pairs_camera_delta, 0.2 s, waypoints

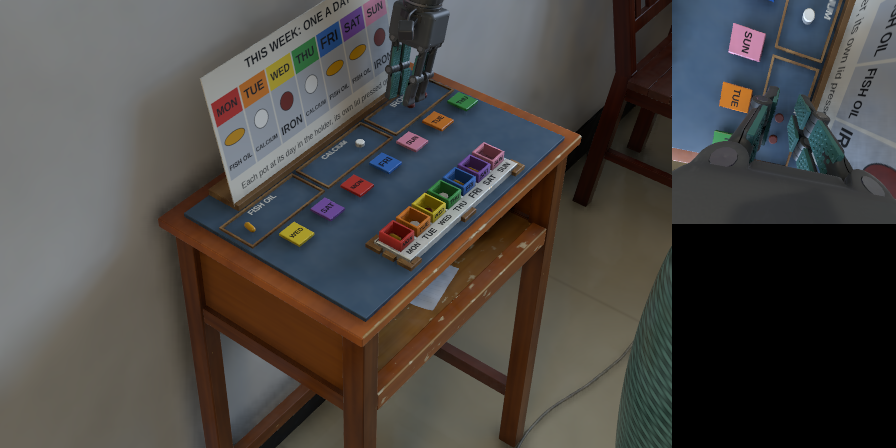R 118 -226 1877, -15 86 49, -77 -41 49, 23. Camera 1929, -1 -75 -66

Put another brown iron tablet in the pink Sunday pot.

position x=+0 y=+8 z=+7 rotation rx=+0.1 ry=+0.0 rz=+0.0
